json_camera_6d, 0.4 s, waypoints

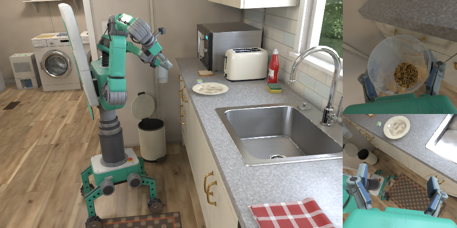R -38 -254 1343, 44 42 79, 51 61 -61, 116. L -63 -372 2271, 58 26 77, 70 33 -63, 97. Base. Camera 1525, -4 -91 -42
{"right": {"position": [-0.038, -0.254, 1.343], "rotation": [0.737, -0.674, -0.047, 0.515, 0.605, -0.607], "gripper": 0.116}, "left": {"position": [-0.063, -0.372, 2.271], "rotation": [0.422, -0.907, -0.013, 0.698, 0.334, -0.633], "gripper": 0.097}, "base": [0.000, 0.000, 0.000]}

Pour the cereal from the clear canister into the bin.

{"right": {"position": [-0.038, -0.254, 1.342], "rotation": [0.736, -0.675, -0.049, 0.515, 0.606, -0.607], "gripper": 0.116}, "left": {"position": [-0.091, -0.304, 2.343], "rotation": [0.425, -0.904, 0.050, 0.823, 0.363, -0.437], "gripper": 0.087}, "base": [0.000, 0.001, 0.000]}
